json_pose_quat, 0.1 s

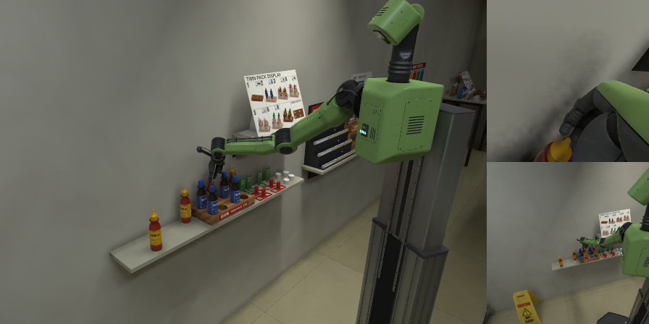R 464 -640 171, 21 -7 -97, -47 -88 -4, 36, tips 15 21 125, 23 72 126, 6 72 125, -11 42 58. Base. Camera 847 862 844, -32 -88 -36, -94 33 2
{"arm": {"position": [0.464, -0.640, 0.171], "rotation": [0.010, 0.964, -0.242, 0.112], "gripper": 0.036, "thumb": [0.015, 0.021, 0.125], "index": [0.023, 0.072, 0.126], "middle": [0.006, 0.072, 0.125], "ring": [-0.011, 0.042, 0.058]}, "base": [0.000, 0.000, 0.000]}

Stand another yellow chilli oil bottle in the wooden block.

{"arm": {"position": [0.453, -0.633, 0.197], "rotation": [0.023, 0.959, -0.266, 0.093], "gripper": 0.040, "thumb": [0.015, 0.019, 0.124], "index": [0.023, 0.074, 0.126], "middle": [0.006, 0.074, 0.125], "ring": [-0.010, 0.041, 0.063]}}
